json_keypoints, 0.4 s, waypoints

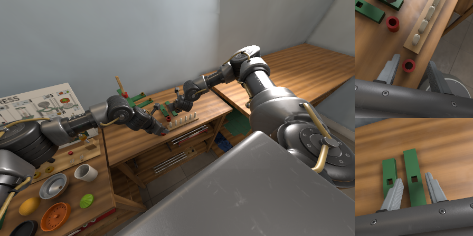R 614 -320 37, 70 -6 -71, -8 -100 0, 43. L 472 -181 63, 11 -54 -84, -98 -19 0, 52. Camera 115 -42 592, 54 -35 -76, -54 -84 0
{"right": {"points": [529.5, -313.5, 122.0, 616.6, -289.2, 37.1, 611.5, -351.8, 37.2]}, "left": {"points": [459.4, -116.8, 163.4, 436.8, -187.9, 62.8, 507.4, -174.1, 62.9]}}

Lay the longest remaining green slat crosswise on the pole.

{"right": {"points": [529.0, -312.8, 102.3, 615.0, -301.0, 17.3, 612.0, -338.6, 17.4]}, "left": {"points": [459.4, -116.9, 163.4, 436.8, -188.0, 62.8, 507.5, -174.2, 62.9]}}
